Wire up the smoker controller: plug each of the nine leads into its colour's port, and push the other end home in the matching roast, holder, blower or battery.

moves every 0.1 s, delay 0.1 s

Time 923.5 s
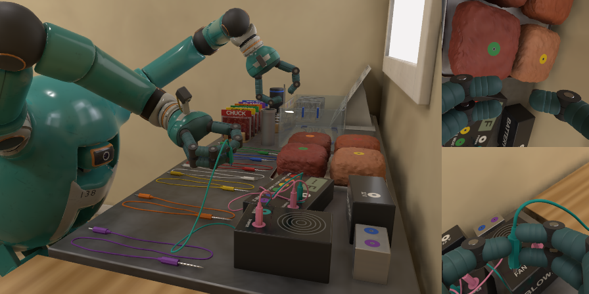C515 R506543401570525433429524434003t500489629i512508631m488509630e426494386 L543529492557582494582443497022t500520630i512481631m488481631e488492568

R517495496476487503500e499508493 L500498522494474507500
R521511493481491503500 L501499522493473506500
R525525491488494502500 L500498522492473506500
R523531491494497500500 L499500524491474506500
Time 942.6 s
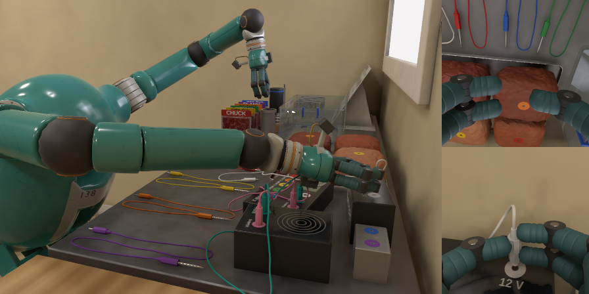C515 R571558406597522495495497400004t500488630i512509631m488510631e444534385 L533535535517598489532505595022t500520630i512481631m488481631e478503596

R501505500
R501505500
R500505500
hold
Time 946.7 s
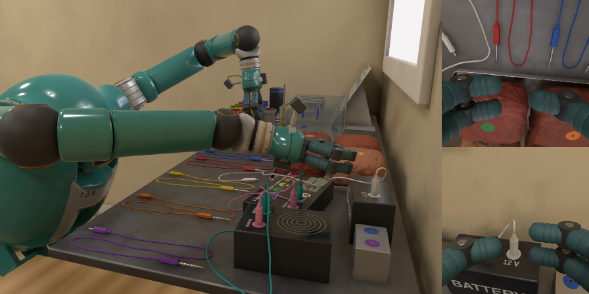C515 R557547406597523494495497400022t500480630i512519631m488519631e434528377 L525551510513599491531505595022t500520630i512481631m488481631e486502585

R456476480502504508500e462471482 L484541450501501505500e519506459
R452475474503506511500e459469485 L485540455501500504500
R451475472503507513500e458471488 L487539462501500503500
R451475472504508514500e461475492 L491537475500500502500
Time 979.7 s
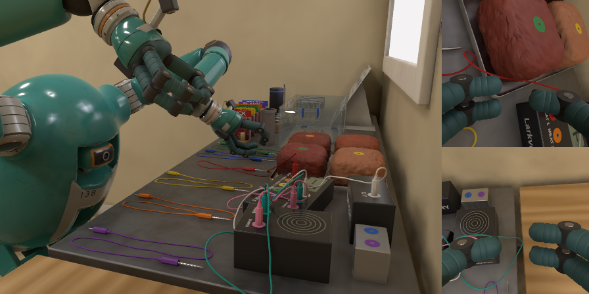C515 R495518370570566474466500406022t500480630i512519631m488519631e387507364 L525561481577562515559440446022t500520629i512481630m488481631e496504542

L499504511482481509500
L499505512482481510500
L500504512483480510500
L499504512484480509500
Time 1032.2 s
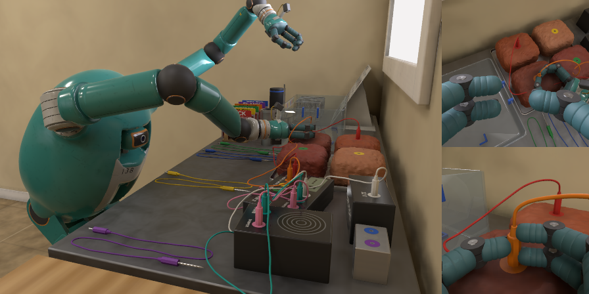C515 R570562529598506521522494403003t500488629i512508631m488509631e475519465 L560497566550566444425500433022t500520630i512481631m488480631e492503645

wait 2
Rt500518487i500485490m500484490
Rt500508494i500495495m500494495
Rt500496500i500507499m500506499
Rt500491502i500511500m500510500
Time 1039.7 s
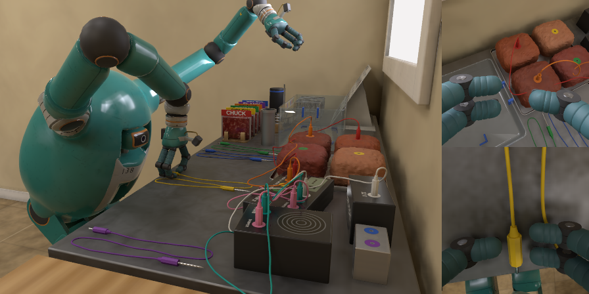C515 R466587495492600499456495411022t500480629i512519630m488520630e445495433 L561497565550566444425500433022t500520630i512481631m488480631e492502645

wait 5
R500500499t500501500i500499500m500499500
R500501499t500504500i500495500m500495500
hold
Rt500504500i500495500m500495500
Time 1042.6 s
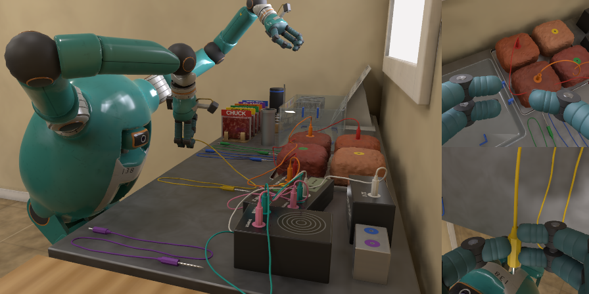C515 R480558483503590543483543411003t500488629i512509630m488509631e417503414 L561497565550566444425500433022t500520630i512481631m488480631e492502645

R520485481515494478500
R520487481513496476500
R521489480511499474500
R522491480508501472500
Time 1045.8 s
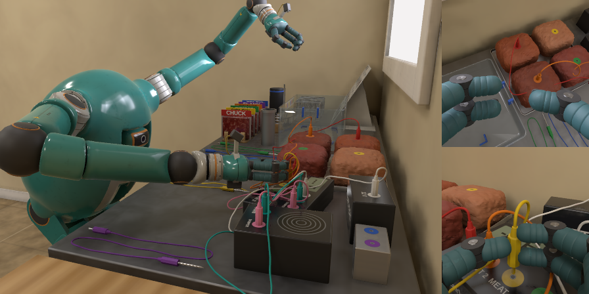C515 R536565444599506515515491402003t500488629i512509631m488509631e413541405 L561497565550566444425500433022t500520630i512481631m488480631e492503645

R501506500
R500505500
R500504500
Rt500520486i500483489m500482489
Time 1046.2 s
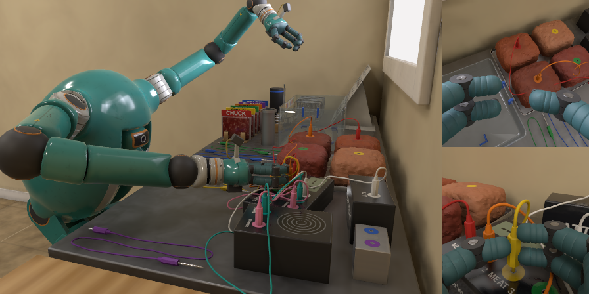C515 R536567444599506515515491402003t500488629i512509631m488509631e413543405 L560497565550566444425500433022t500520630i512481631m488480631e492503645

hold
hold
hold
hold
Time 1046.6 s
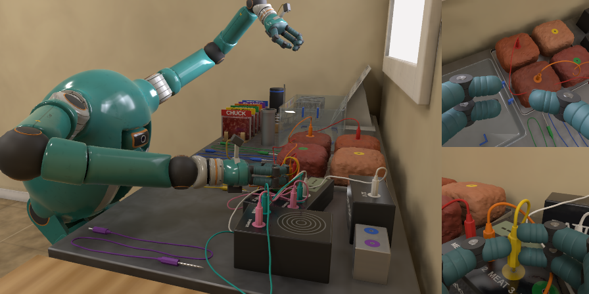C515 R536567444599506515515491402003t500489629i512509631m488509631e413543405 L560497565550566444425500433022t500520630i512481631m488480631e492503645

R500507499500500501500
R499511499
R499513499500500502500
R499516499
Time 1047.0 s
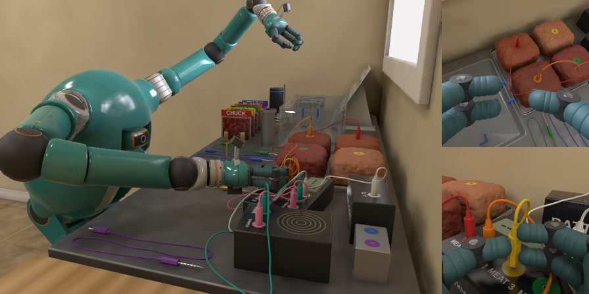C515 R536569444599506515515491402003t500489629i512509631m488509631e413544405 L560497566550566444425500433022t500520630i512481631m488480631e492503645

R499519499
R499519499500500503500
R499520499
R499518499501500503500
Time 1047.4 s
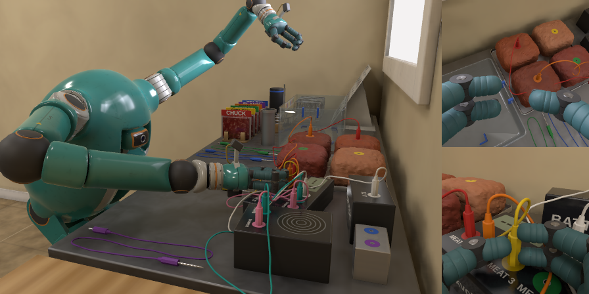C515 R536570444599507514515490402003t500489629i512509631m488509631e414544405 L560497566550566444425500433022t500520630i512481631m488480631e492503645

R499510499501500501500
R500503500501500500500
R500501500
hold
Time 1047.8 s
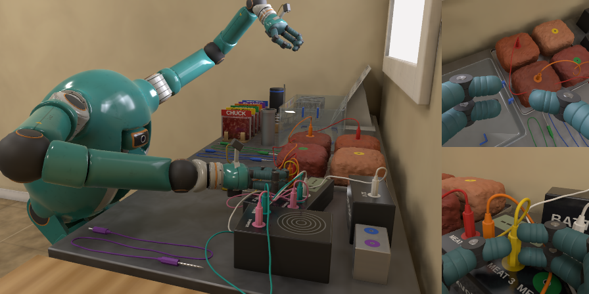C515 R536570444599507514515490402003t500489629i512509631m488509631e414544405 L560498566550566444425500433022t500520630i512481631m488480631e492503645

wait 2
Rt500520485
Rt500514490i500489492m500488492
Rt500502497i500501497m500500497
Rt500492501i500509499m500509499
Rt500490502i500510500m500511500
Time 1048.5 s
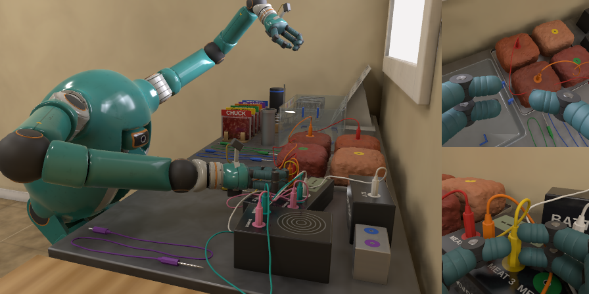C515 R536570444599507514515491402005t500488629i512510630m488510630e414544405 L560497565550566444425500433022t500520630i512481631m488480631e492503645

R500501499t500490501i500510500m500510500
Rt500495500i500505501m500506501
Rt500499499m500502500
R499499500t500501499
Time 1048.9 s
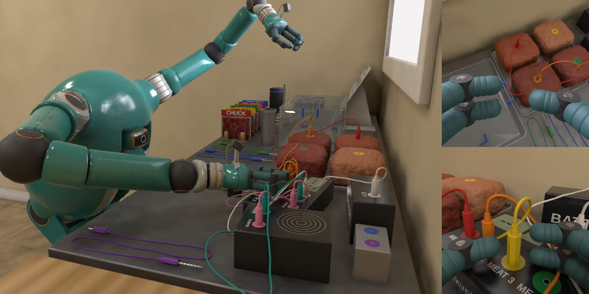C515 R536570444599507514515491402024t500478630i512520630m488520630e414544405 L561497565550566444425500433022t500520630i512481631m488480631e492503645

R492498499i500499500m500499500
R483494498t500501500
R474483497
R470474497
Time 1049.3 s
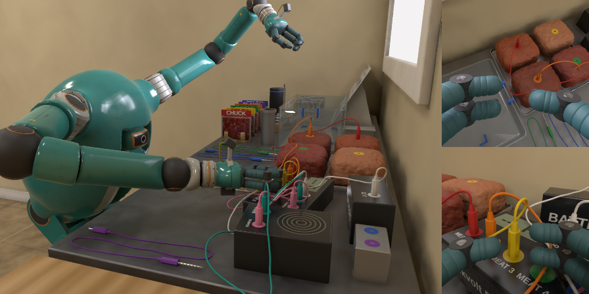C515 R531568443599507514515491401023t500479629i512519631m488519630e410542405 L561497565550566444425500433022t500520630i512481631m488480631e492503645

R474476499503500500500
R481482501507501500500
R487489502514504502500
R491494503522507503500
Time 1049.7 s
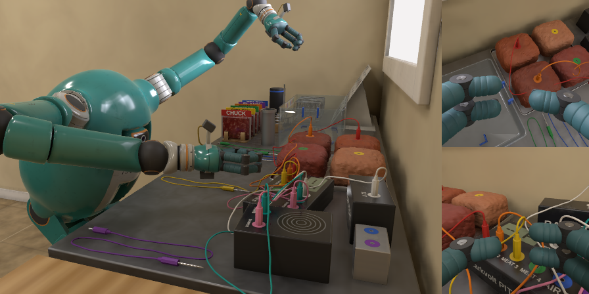C515 R521558443599506513513499401022t500480629i512519631m488519630e399532404 L560497565550566444425500433022t500520630i512481631m488480631e492503645

R494496505526508503500
R494498505527509503500
R495499505527509503500
R495500505527509503500
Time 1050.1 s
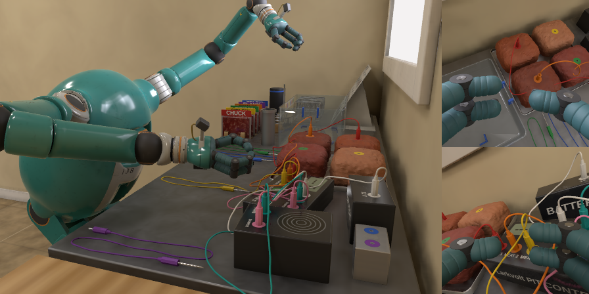C515 R518557444600509502499538407022t500480629i512519631m488519630e399531404 L561497565550566444425500433022t500520630i512481631m488480631e492503645

R496501505527509503500
R496501504527509503500
R496500504526510503500
R497500505526510503500
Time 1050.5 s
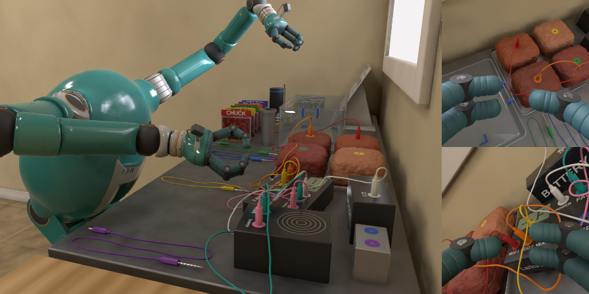C515 R516557446599515493484571432022t500480629i512519631m488519630e401532404 L561497565550566444425500433022t500520630i512481631m488480631e492503645

R497500505526510503500
R497501504526511504500
R497501504526511504500
R497501504526511504500
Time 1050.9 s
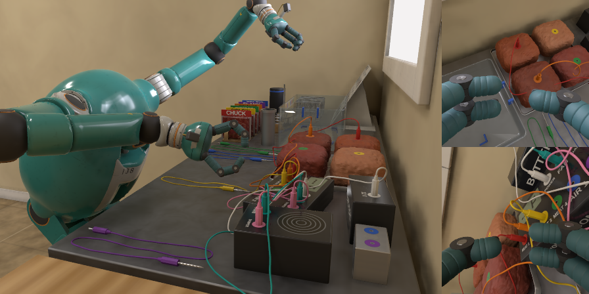C515 R514557448595525484471590469022t500480629i512519631m488519630e405534404 L561497565550566444425500433022t500520630i512481631m488480631e492503645

R498501504526512504500
R498501504526513504500
R498501503525513505500e513499502
R498501503525513505500
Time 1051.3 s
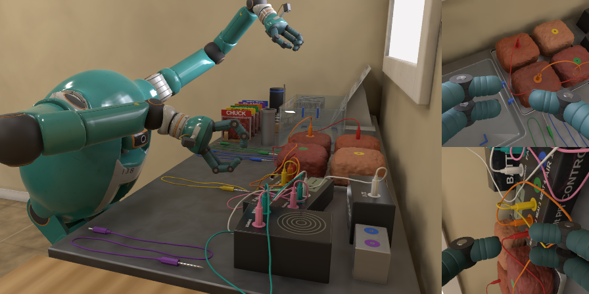C515 R513558449591537480464593507022t500480629i512519631m488519630e411536405 L561497565550566444425500433022t500520630i512481631m488480631e492503645

R498500504524514505500
R498502504524515506500
R499501504523515507500
R498501504523515507500
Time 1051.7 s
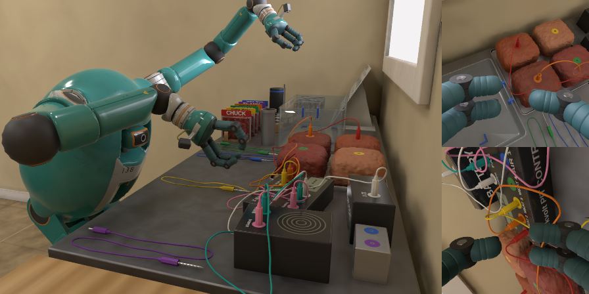C515 R512559451581555478463576553022t500480629i512519631m488519630e417537406 L561497565550566444425500433022t500520630i512481631m488480631e491502645

R498500503523516507500
R498501503522517508500
R499501504521517509500
R499502503520517510500
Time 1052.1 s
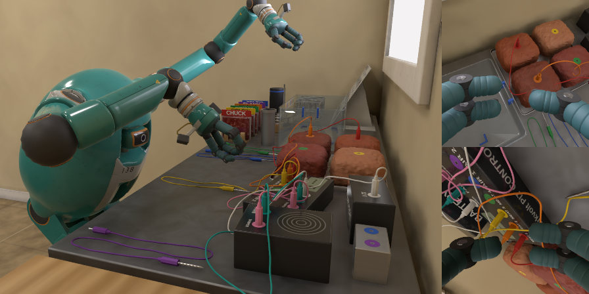C515 R511560453567571480473549583022t500480629i512519631m488519630e424538408 L560497565550566444425500433022t500520630i512481631m488480631e491502645

R499502503519518511500
R499502504519519511500
R499502504518519512500
R498502504516519513500
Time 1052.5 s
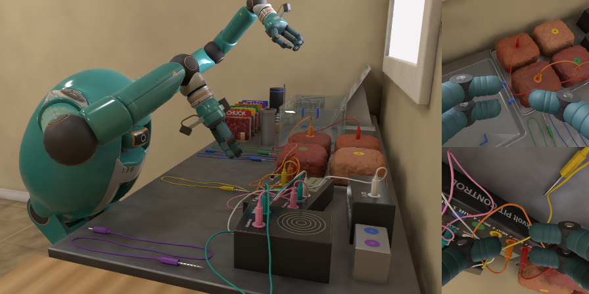C515 R510561454549586487493519598022t500480629i512519631m488519630e432538412 L561497565550566444425500433022t500520630i512481631m488480631e491502645

R498502504515520514500e514489507
R498504505514520515500e511482506
R498504506512520516500e509479506
R496507509510519515500e511483508
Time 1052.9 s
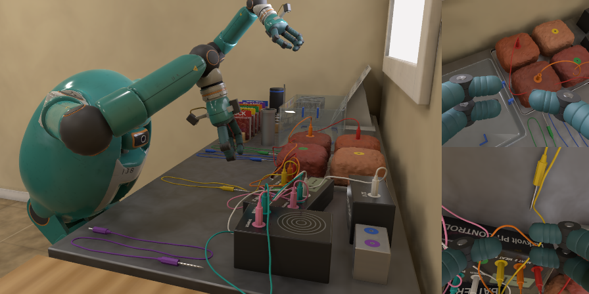C515 R508563457526597496522499598022t500480629i512519631m488519630e439535415 L561497565550566444425500433022t500520630i512481631m488480631e492503645

R490520517506512509500e505499503
R485534524502505504500
R488536519
R494530510
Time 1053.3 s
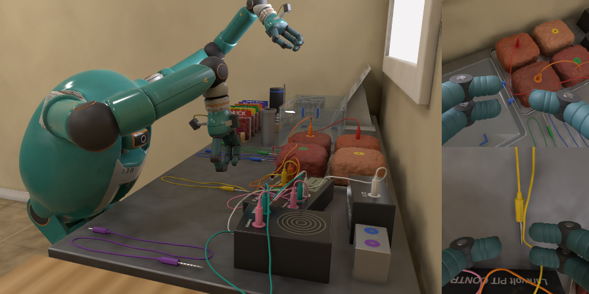C515 R503573465513599499537496593022t500480629i512519631m488519630e441533417 L561497565550566444425500433022t500520630i512481631m488480631e492503645

R498518504
R500506501
hold
R500500500
R499500501
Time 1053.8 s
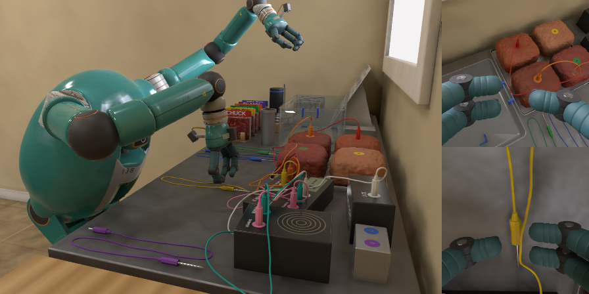C515 R502579466514599499537495593022t500480629i512519631m488519630e441537416 L561497565550566444425500433022t500520630i512481631m488480631e492503645

R496501508
R493502516
R492504518
R492507516
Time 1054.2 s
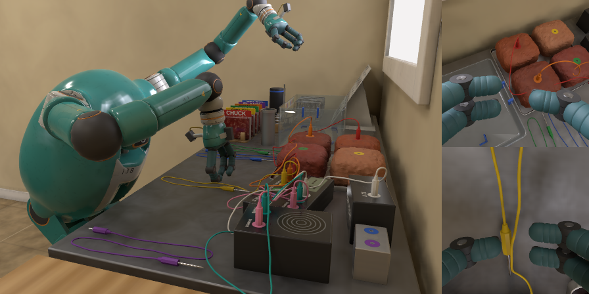C515 R500580471514599500537495593022t500480629i512519631m488519630e442538417 L561497565550566444425500433022t500520630i512481631m488480631e492503645

R494510509
R498510503
R501508502
R502506503
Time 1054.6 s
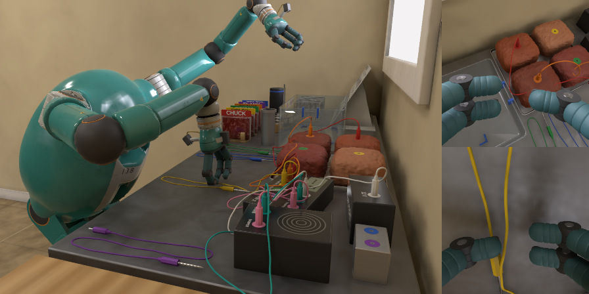C515 R498584474514599499537495593022t500480629i512519631m488519630e443540418 L560497565550566444425500433022t500520630i512481631m488480631e492503645

R503504505
R505503508
R510502510
R515501511
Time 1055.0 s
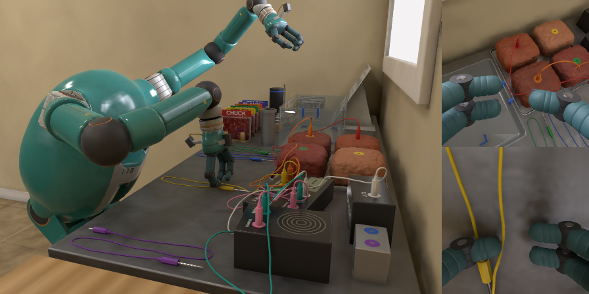C515 R499586477514599500537495593022t500480629i512519631m488519630e446541419 L560497565550566444425500433022t500520630i512481631m488480631e492503645

R517500512
R516499511
R510496505
R503492499
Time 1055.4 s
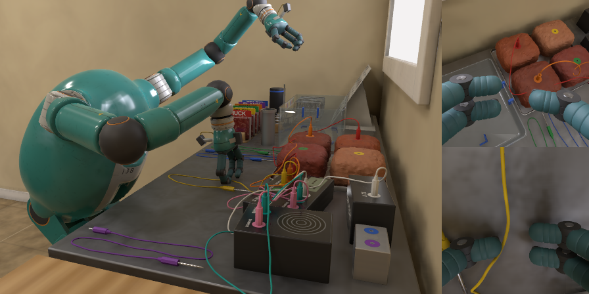C515 R506586482513599499537495593022t500480629i512519631m488519630e452542425 L561497565550566444425500433022t500520630i512481631m488480631e492503645

R498489492
R495488486
R494489480
R493492476
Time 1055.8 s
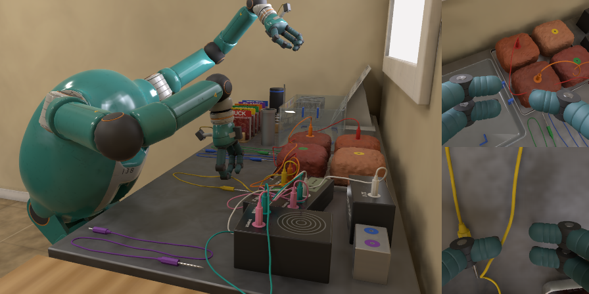C515 R506581478514599500537495593022t500480629i512519631m488519630e451540423 L561497565550566444425500433022t500520630i512481631m488480631e492503645

R492496474
R492498476e481494487
R495500485
hold
